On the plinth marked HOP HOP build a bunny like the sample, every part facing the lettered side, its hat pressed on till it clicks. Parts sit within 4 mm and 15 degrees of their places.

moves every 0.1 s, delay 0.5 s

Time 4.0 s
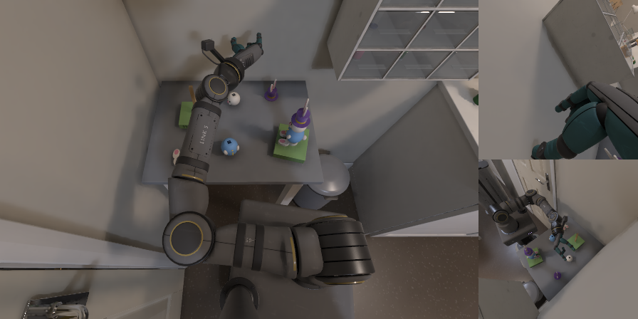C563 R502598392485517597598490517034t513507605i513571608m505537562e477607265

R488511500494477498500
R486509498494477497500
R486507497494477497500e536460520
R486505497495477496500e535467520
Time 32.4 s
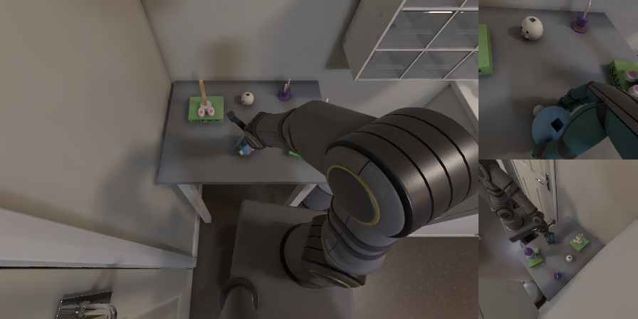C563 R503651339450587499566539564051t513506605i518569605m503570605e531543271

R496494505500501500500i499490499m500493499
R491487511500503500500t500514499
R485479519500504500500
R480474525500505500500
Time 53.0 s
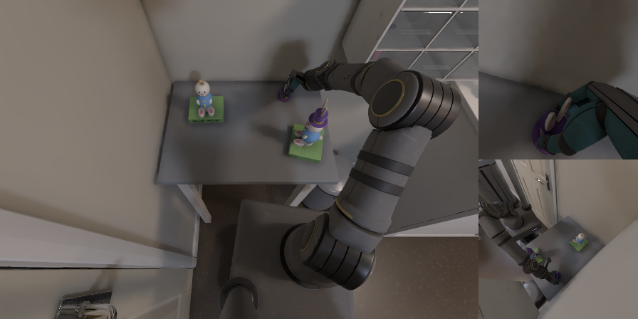C563 R540653397450587500521513597029t513517605i518557606m504558606e562565307

R462471503500511500500
R453465501500515500500t501516496i499489497
R449462498499517500500t501515496i500490497
R446460495500520499500t501516496i500489497
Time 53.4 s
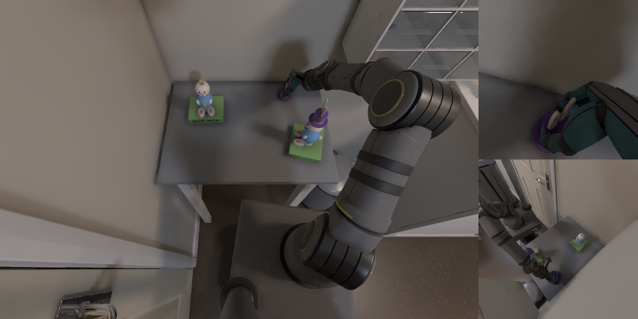C563 R539652397450587500522513597025t513520604i519556605m503558605e562565307

R446460492500521499500t501519495i499488496
R447460488500523500500t502521494i499487496m501492497
R449461486500523500500t502522494i499486496
R449462483500524500500
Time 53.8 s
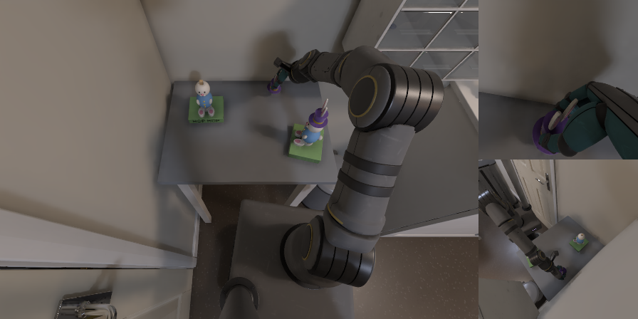C563 R527643398450586506534513593025t513519604i518556605m503558605e548558304

R449464481500523499500
R448466478500523499500
R447469476500522499500
R449476474500521499500
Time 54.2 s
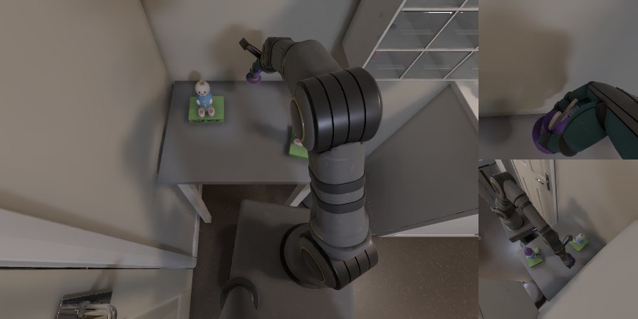C563 R508629396453587518556514582025t513520604i518555605m503558605e524553294

R453486474500519499500
R464500478500515499500
R475511484499511499500
R488512491499506500500t501518495i498488496
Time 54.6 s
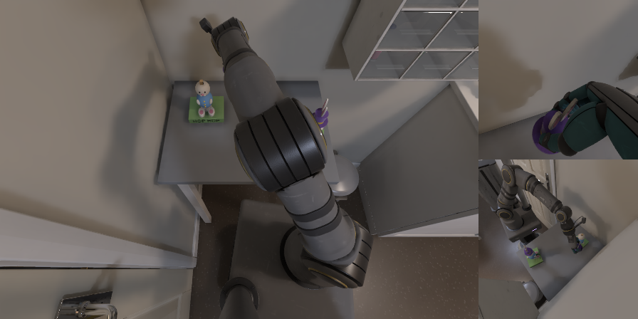C563 R489615390460586530577514563024t513520604i519555605m503558605e509555283

Rt501515496i498490497m500494498
hold
R501500500500500500500
Rm501494498
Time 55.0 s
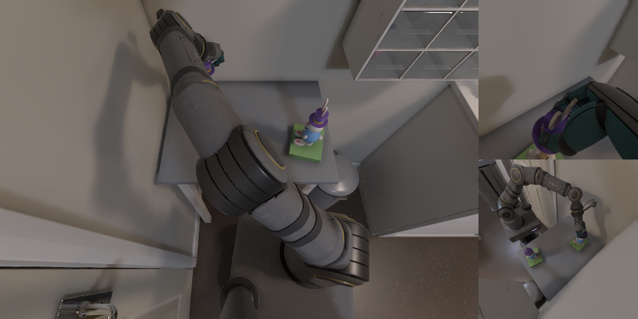C563 R472609381469586539590513543024t513520604i519555605m503558605e499562278

hold
hold
hold
R502499501
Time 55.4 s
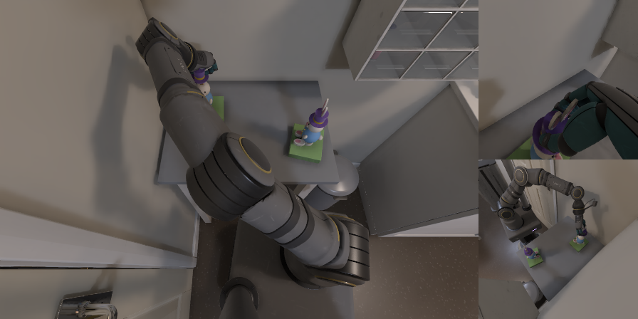C563 R469612379471587541592513538025t513519604i518555605m503558605e496564278

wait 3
R501501501499499499500
R501502501498498497500
R501503502497496496500
R501503502497496496500
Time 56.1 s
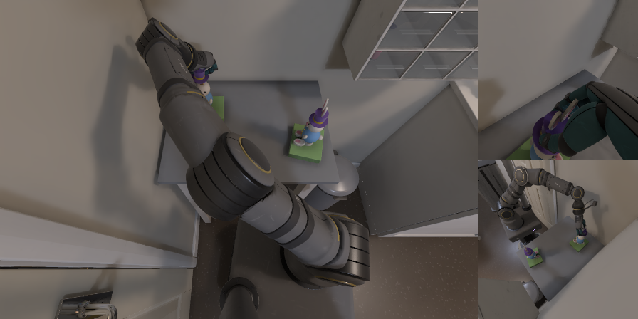C563 R469612379471587541592513537025t513519604i518555605m503558605e496564278

R501504502497496496500
R501504501497496496500
R501504501
R501504501
R501505500
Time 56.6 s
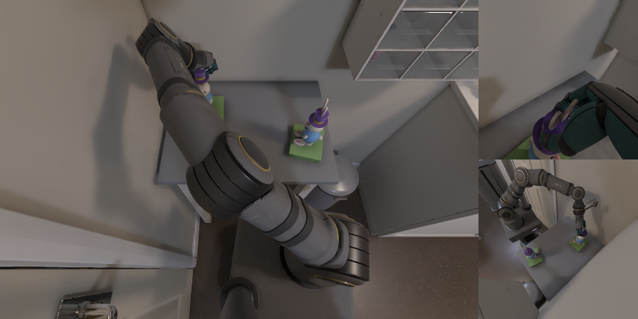C563 R469613379473588538591511539025t513519604i518555605m504558605e496565279

R501506500
R501506500
R501507500
R501507500t500514497m500492498
